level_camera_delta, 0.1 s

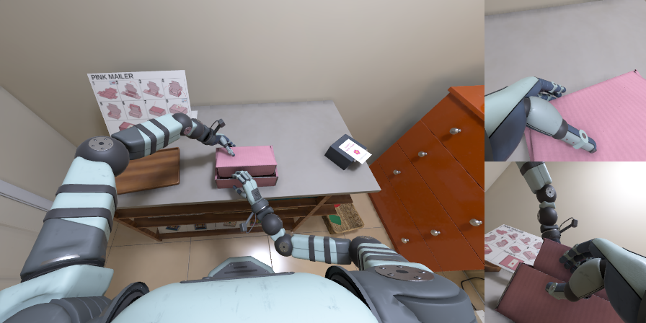R -28 606 315, -67 41 62, -1 -84 54, 37, tips 13 15 104, 17 64 105, 3 64 105, -11 64 102. L -41 602 463, 69 64 -35, 4 -51 -86, 81, tips 14 11 103, 18 -88 105, 3 -89 105, -11 -88 103. Base. Head -4 56. Camera 1497, 0 83 56, 100 0 0

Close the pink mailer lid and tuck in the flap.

R500499499500500500499t500499500i500499500m500500500r500505500 L502504494509499500499t499500500i500499499m500500500r501507502 B500500500
